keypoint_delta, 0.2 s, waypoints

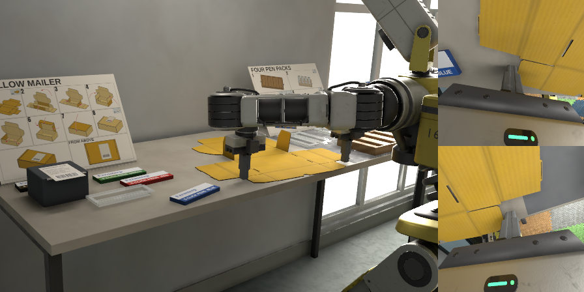R 438 455 1589, 0 100 0, 85 0 53, 0. L 89 454 1373, 0 100 0, 85 0 53, 0. Base. Camera 474, 1 26 97, 100 -4 0

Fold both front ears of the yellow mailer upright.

R499509500502500500502500500 L499509500501500500501500500 B500500500
